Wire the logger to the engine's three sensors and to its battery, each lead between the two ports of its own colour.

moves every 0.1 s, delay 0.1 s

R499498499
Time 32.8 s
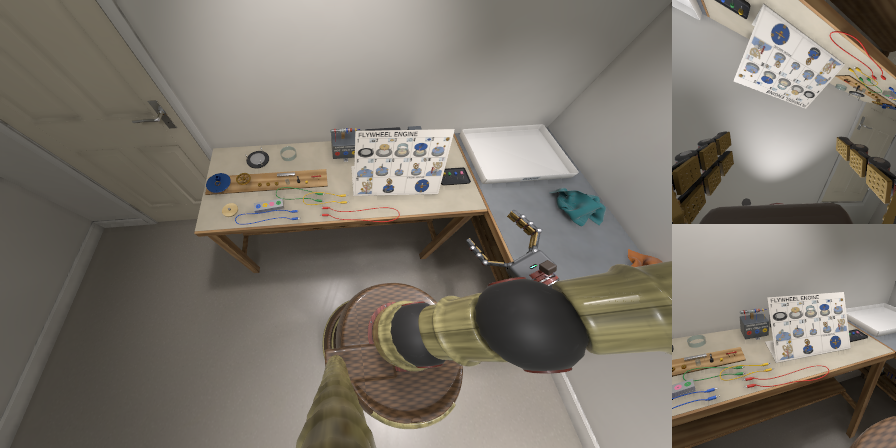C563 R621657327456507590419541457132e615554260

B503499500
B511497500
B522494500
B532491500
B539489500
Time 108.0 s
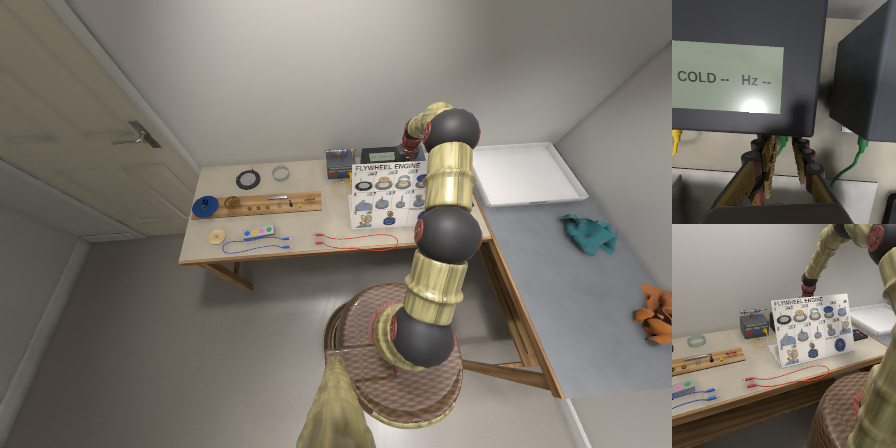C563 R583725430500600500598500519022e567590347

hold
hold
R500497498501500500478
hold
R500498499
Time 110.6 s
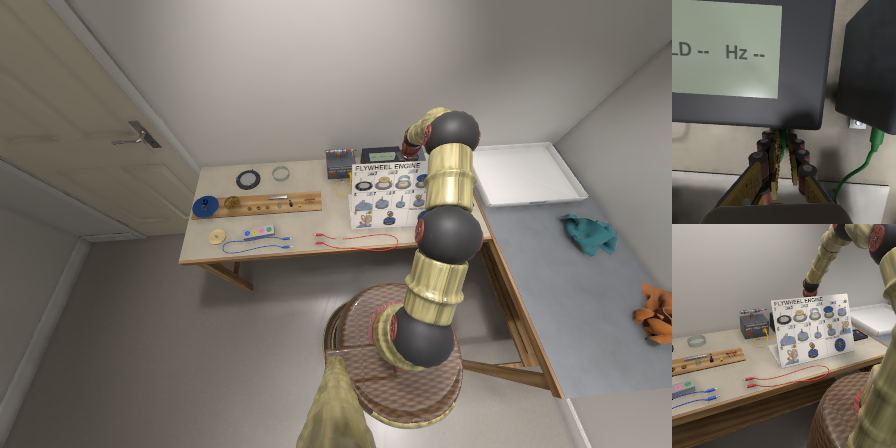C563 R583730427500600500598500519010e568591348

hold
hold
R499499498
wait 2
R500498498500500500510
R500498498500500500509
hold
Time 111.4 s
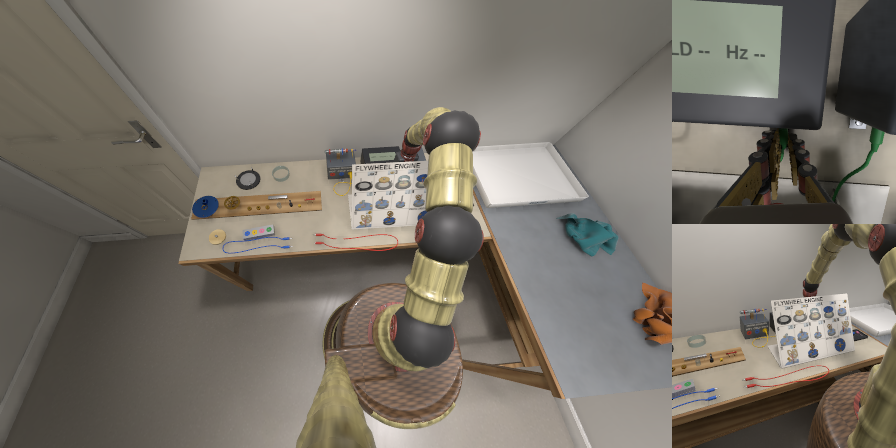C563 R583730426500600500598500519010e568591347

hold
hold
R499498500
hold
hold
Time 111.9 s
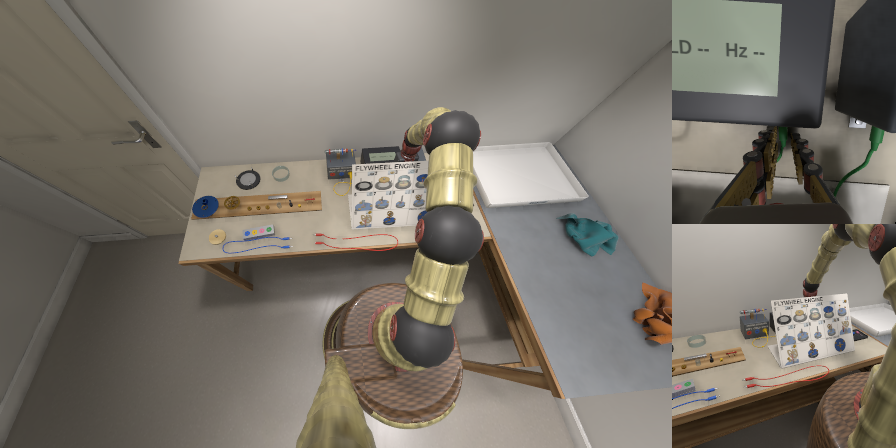C563 R583730426500600500598500519019e568591347

hold
R500499499500500500481
hold
hold
hold
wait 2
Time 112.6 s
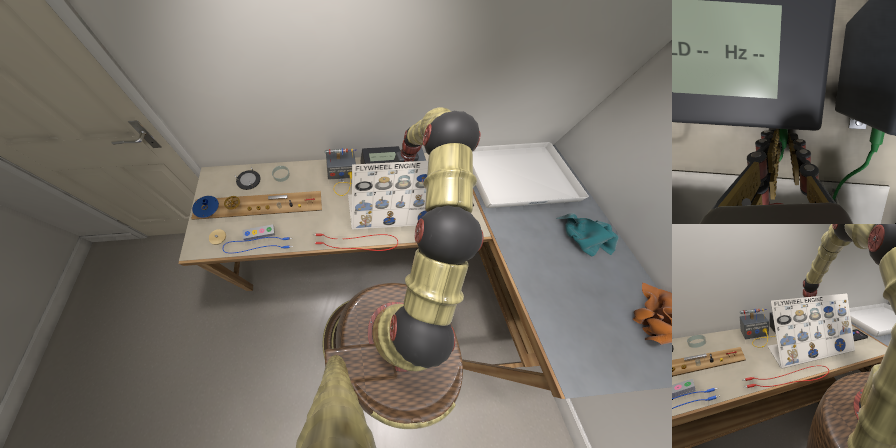C563 R583730426500600500598500519011e568591347

hold
hold
hold
hold
R499496499
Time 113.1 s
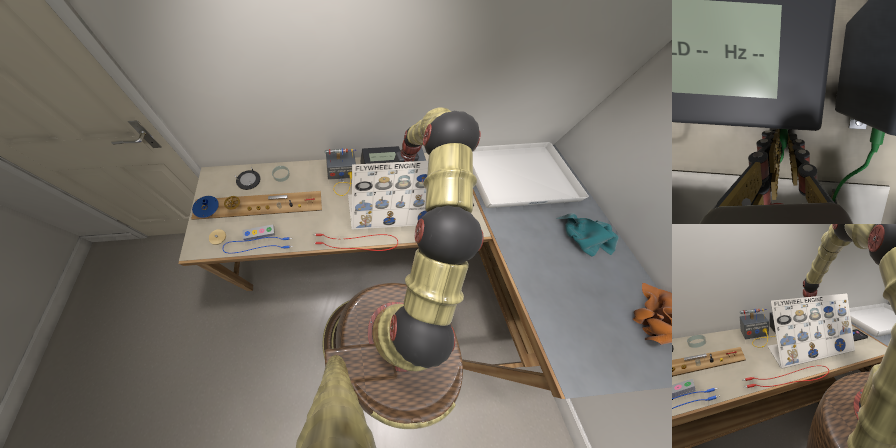C563 R583730426500600500598500519010e568591347

R498492499500502500500
R497487499500504500500
R497483499500505500500
R497482499500505500500
R497484499500505500500
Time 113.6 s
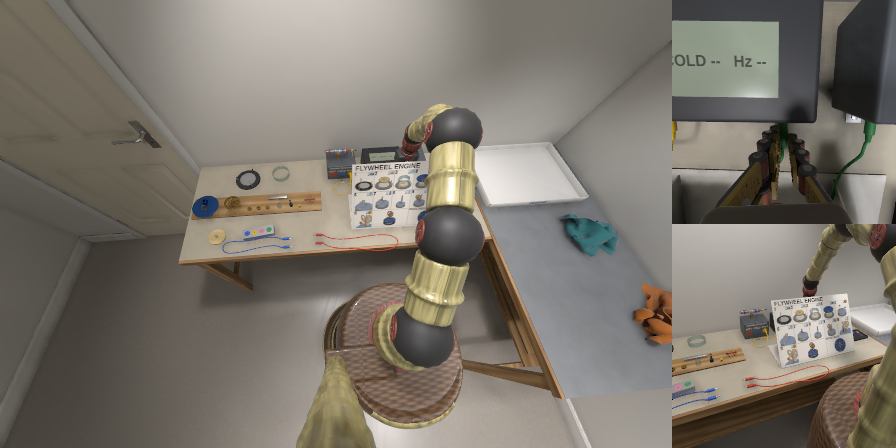C563 R582724426500600500599500512010e567587345

R497488499500504500500
hold
hold
hold
R500498501
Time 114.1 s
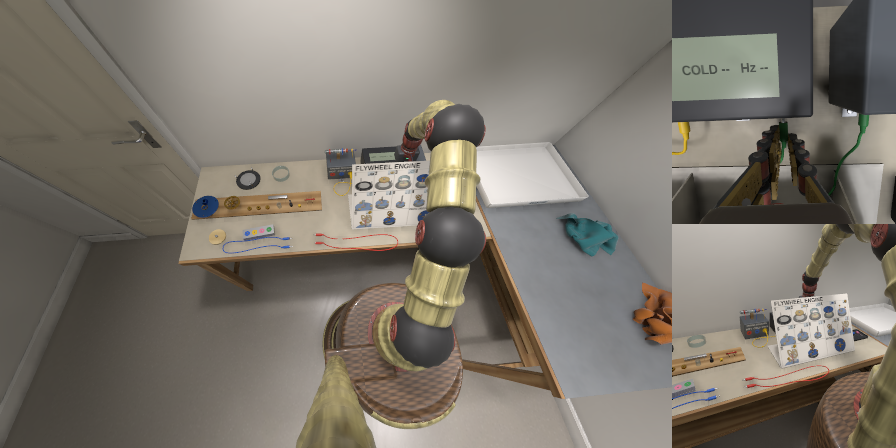C563 R582722426500600500600500509010e567586345

R500497503
R499497504
R499498504
R499498504
R499498504
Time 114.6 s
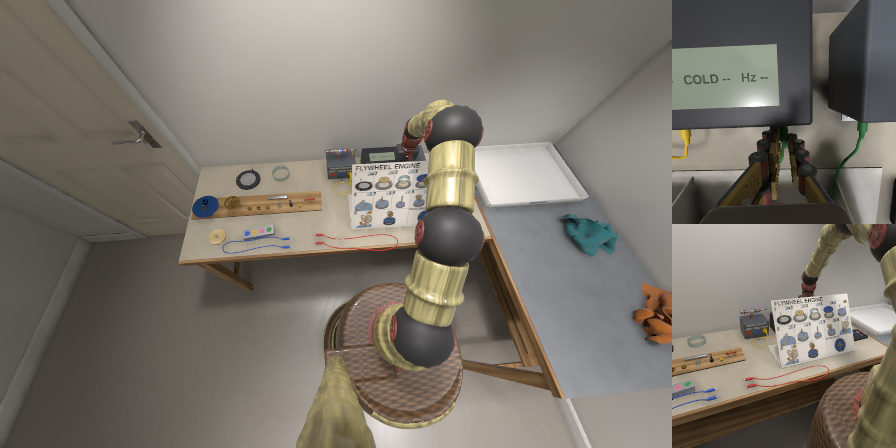C563 R582722429500600500600500509010e567587346

hold
hold
hold
R499497503
R499496505
R499496507
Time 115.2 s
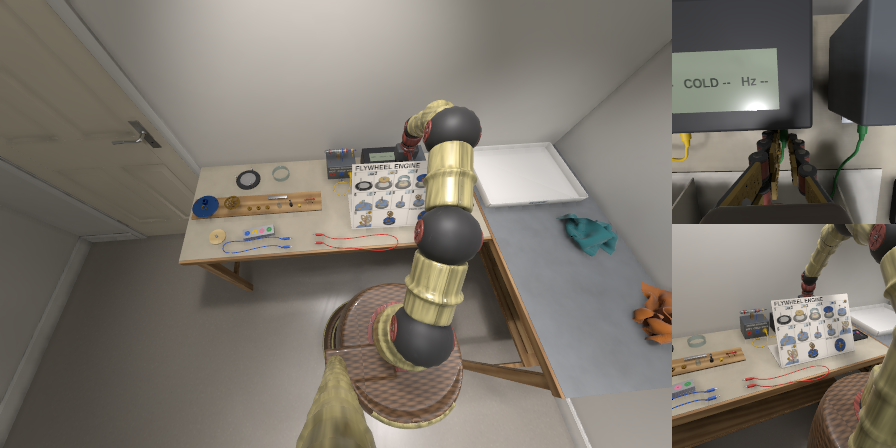C563 R582721430500600499600500509010e567588347

R498495508
R498495509
R498494510
R498493510
R498493510
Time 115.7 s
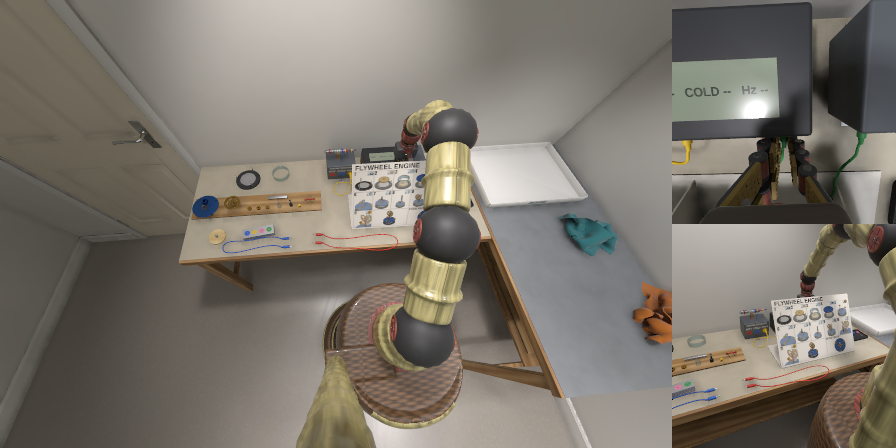C563 R581721432500600498600500509010e566590348

R498493511
hold
hold
R499496505
R499498500504500500510
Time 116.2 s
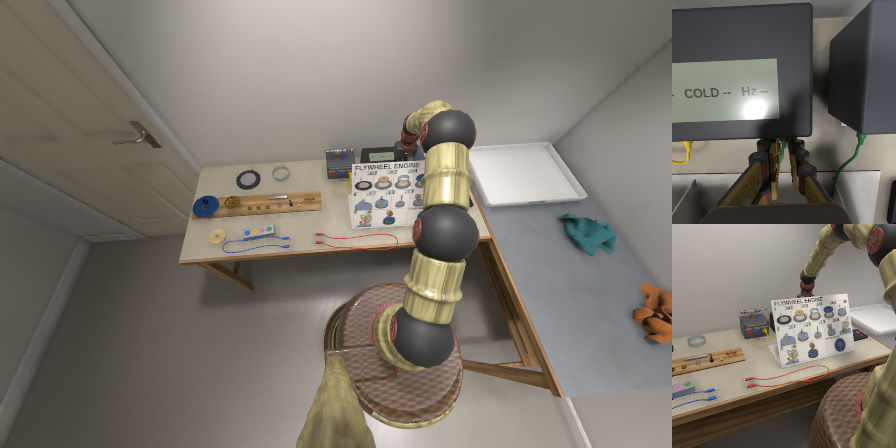C563 R581721432500600497600501509010e566591350

R499498499
R499498499
hold
hold
hold
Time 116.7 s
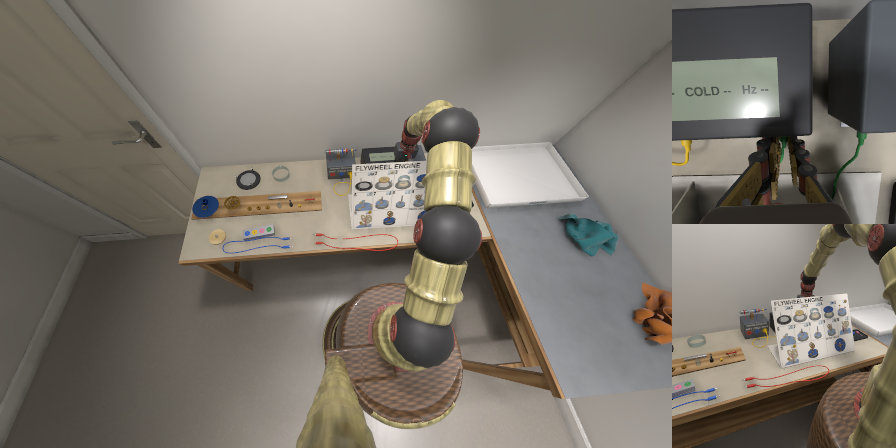C563 R581721431500600500600500509014e566589347

hold
hold
R500498498
R500498496
R500498493
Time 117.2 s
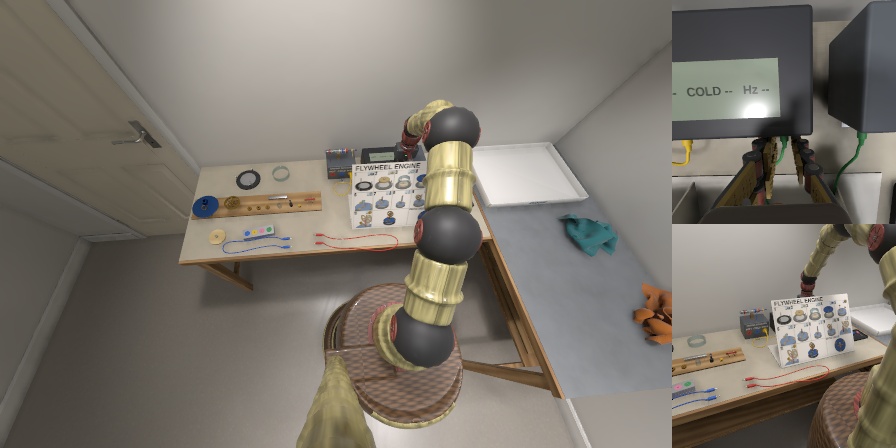C563 R582721430500600500600500509020e567588346

R500498491
R500498491
R499498494
hold
hold
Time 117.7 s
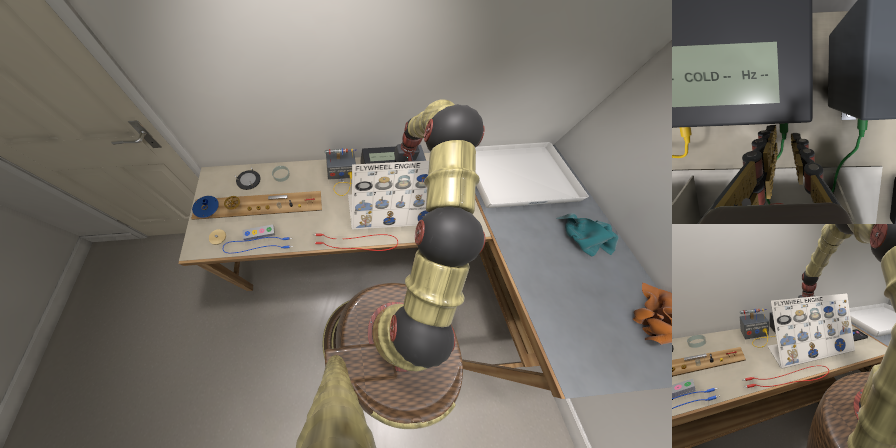C563 R581721428500600500600500509020e567586345

R500499499500500500489
hold
hold
hold
hold
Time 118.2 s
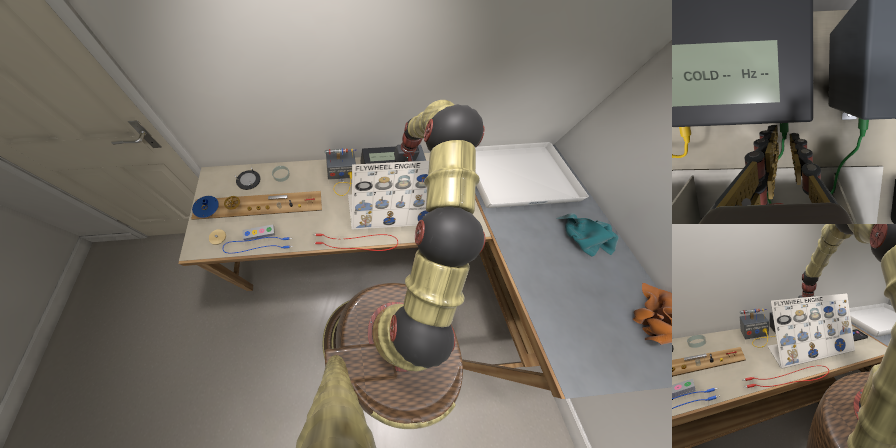C563 R582722428500600500600500509009e567586345

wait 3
R499497501
R499497503
R499497505
R499496507
R499495508
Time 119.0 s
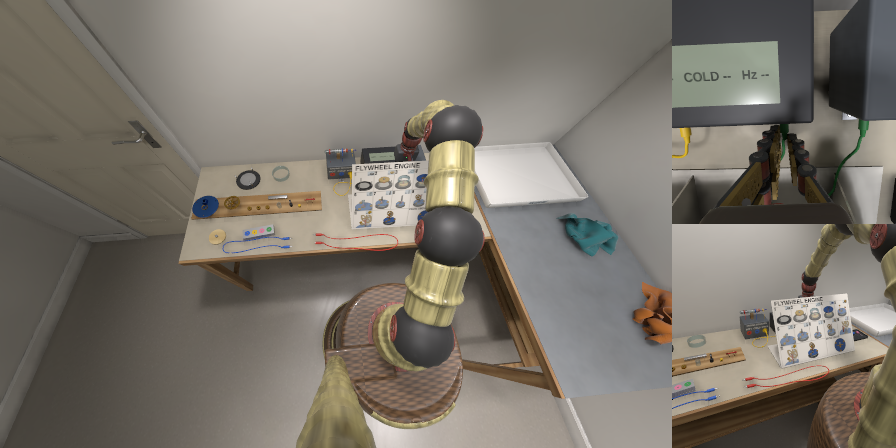C563 R581722429500600499600500509009e567588346

R499494508501500500496
R498494509501500500497
R498493511
R498493512
R498492514
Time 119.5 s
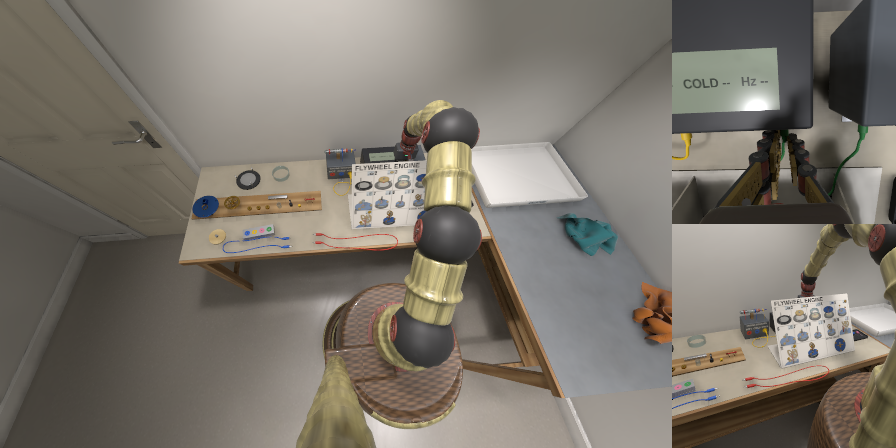C563 R581721430500600497600501509009e566590349

hold
hold
hold
hold
hold
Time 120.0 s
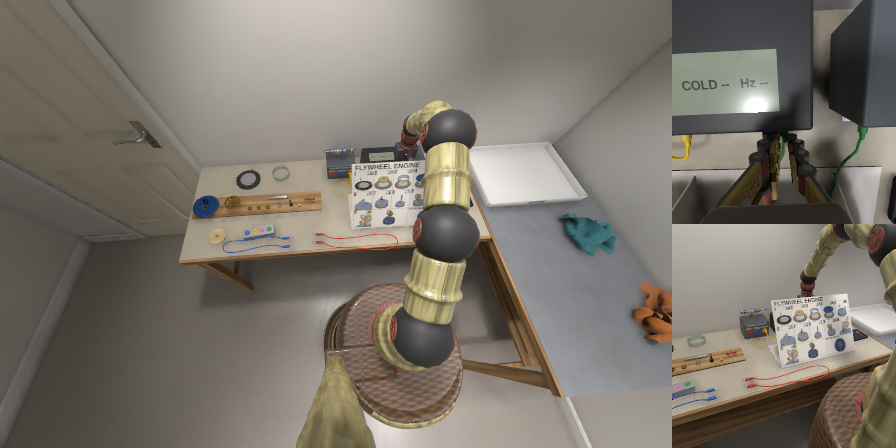C563 R581721431500600496600501509009e566591350

hold
R498495508
R499497503
R499498500
R499498498
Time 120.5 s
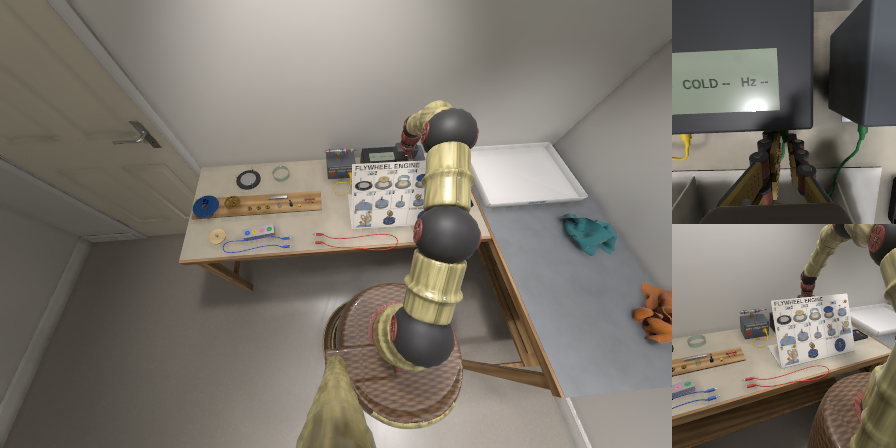C563 R582722430500600498600500509008e566589348

hold
R499498499502500500500
hold
hold
hold
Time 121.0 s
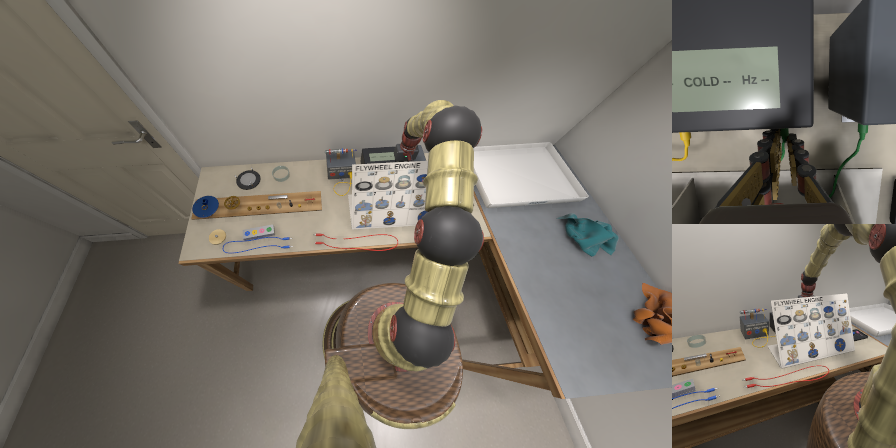C563 R582722429500600500600500509008e567587346

R499497500500500500517
hold
hold
hold
hold
hold
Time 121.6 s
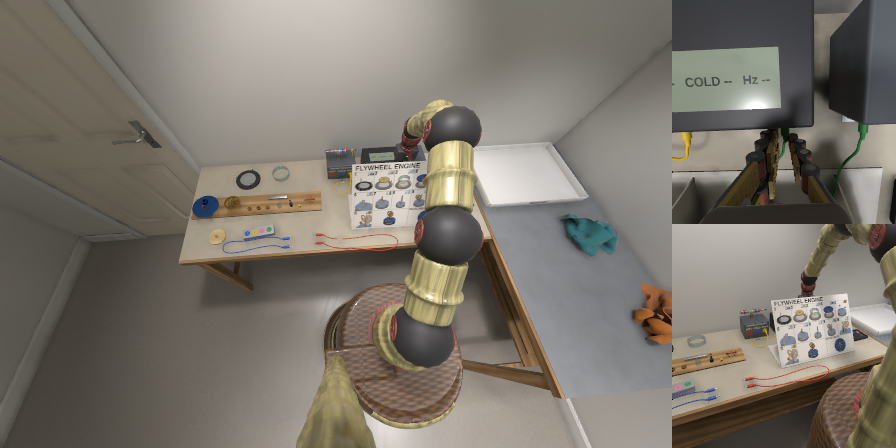C563 R581721429500600499600500509022e567587346

R500497500
R499488498
R496476497501499500500
R483462493501495500500
R468456488500491500500
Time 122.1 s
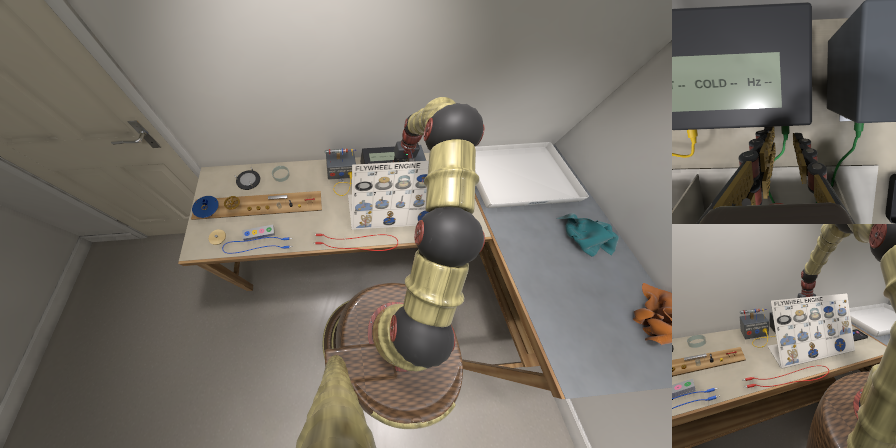C563 R580715428500600501599500510025e564581342

R453458486500488500500
R443466485499485500500
R436476486499482500500
R433484488500481500500
R431491490501480500500
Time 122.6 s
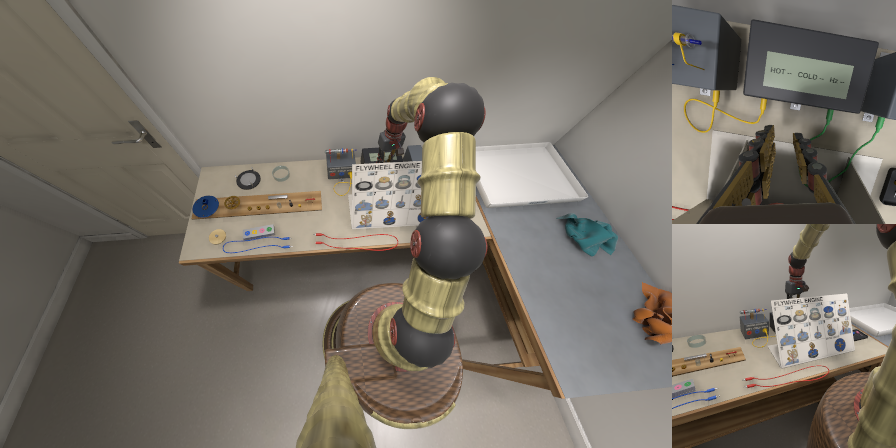C563 R553698423500600501593499535025e550568334

R431494491502479500500
R430496492503477501500
R431498492503477501500
R433499489502477501500
R435501484502477501500
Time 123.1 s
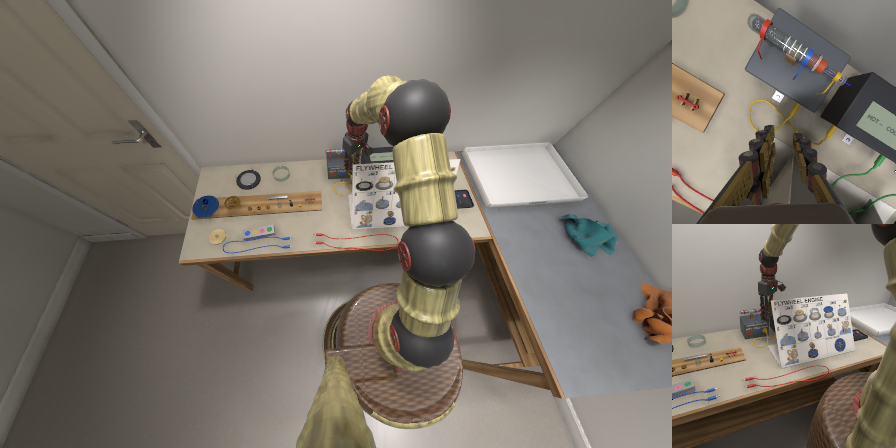C563 R517696419500600505573497569025e533566330

R440503474504477501500
R446506464506477502500
R459510454511478503500
R472512448515480505500
R487515440514481505500
